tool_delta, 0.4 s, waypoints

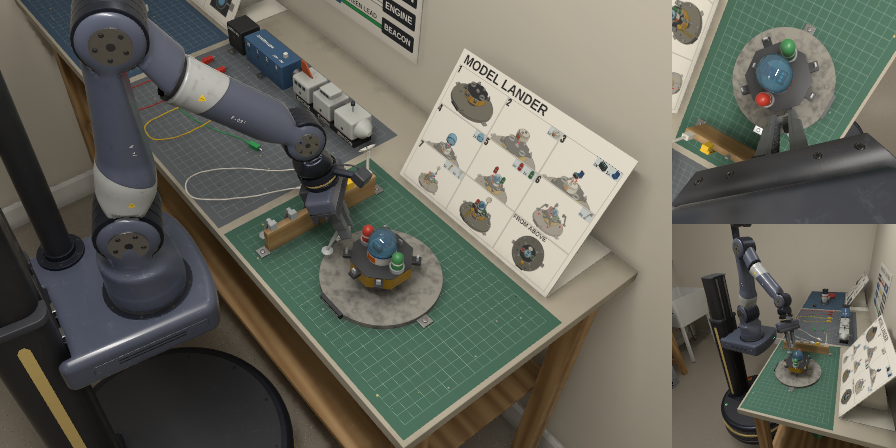R 12 967 877, 33 94 -5, -16 0 -99, 14. Base. Camera 1096, 0 74 68, 100 1 0

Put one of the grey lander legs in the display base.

R492504525500500499486 B501500500
